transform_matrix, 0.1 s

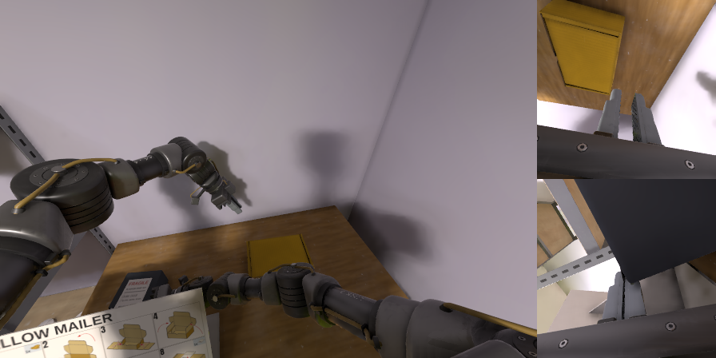R 443 314 923, -1 100 -6, -17 -6 -98, 0. L 642 -42 1075, -5 -49 -87, 99 -11 0, 15. Base. Camera 140 -23 1548, 79 -22 -57, -26 -97 0
right matrix: 0.986 -0.165 -0.007 0.443 -0.003 -0.058 0.998 0.314 -0.165 -0.985 -0.057 0.923; gripper: 0.000
left matrix: 0.090 0.994 -0.055 0.642 0.864 -0.106 -0.493 -0.042 -0.496 -0.003 -0.869 1.075; gripper: 0.015
base: 0.000 0.000 0.000

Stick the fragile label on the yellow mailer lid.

right matrix: 0.972 -0.234 -0.010 0.446 -0.001 -0.048 0.999 0.314 -0.235 -0.971 -0.047 0.939
left matrix: 0.091 0.994 -0.055 0.642 0.864 -0.106 -0.493 -0.042 -0.496 -0.003 -0.869 1.075
